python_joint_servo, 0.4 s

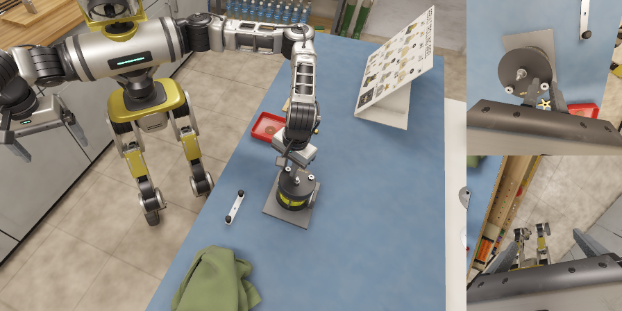R joints 138 53 -109 115 -56 97 -120, 344 -211 308, 0 0 -100, 0 -100 0, 110. L joints 93 57 -95 89 92 -88 -34, 484 328 121, 0 0 -100, -91 -41 0, 22. Torso joints 379. Base. Camera 862 25 793, -57 21 -79, 36 93 -2
right.servo_j([2.403, 0.925, -1.898, 2.012, -0.985, 1.690, -2.100])
right.gripper.move(0.110)
left.servo_j([1.629, 0.998, -1.663, 1.549, 1.604, -1.529, -0.600])
left.gripper.move(0.022)
torso.move(0.379)
base.move(0.000, 0.000, 0.000)

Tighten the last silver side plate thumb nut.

right.servo_j([2.406, 0.923, -1.895, 2.008, -0.981, 1.695, -2.102])
left.servo_j([1.648, 0.996, -1.683, 1.549, 1.614, -1.525, 0.311])
torso.move(0.377)
